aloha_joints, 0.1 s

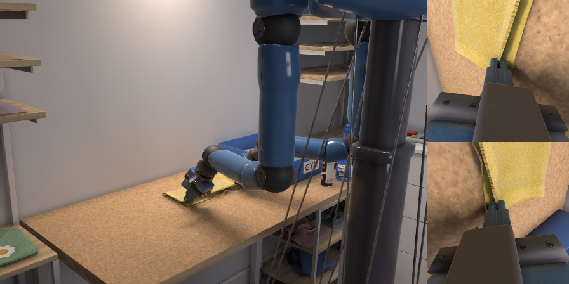R joints -21 -9 100 -14 -59 -65, 482 -110 26, 56 0 -83, 83 -1 56, 3. L joints -14 -10 100 -9 -57 -74, 491 140 25, 56 -1 -83, -83 1 -57, 4. Torso joints 706. Base. Camera -602 1085 615, 69 -67 -26, -69 -72 1
[-0.251, -0.167, 1.738, -0.153, -0.987, -1.288, 0.04, -0.366, -0.161, 1.738, -0.240, -1.025, -1.132, 0.03, 0.706, 0.000, 0.000, 0.000]

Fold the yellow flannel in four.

[-0.257, -0.167, 1.746, -0.167, -1.008, -1.274, 0.16, -0.366, -0.167, 1.745, -0.239, -1.027, -1.133, 0.16, 0.706, 0.000, 0.000, 0.001]
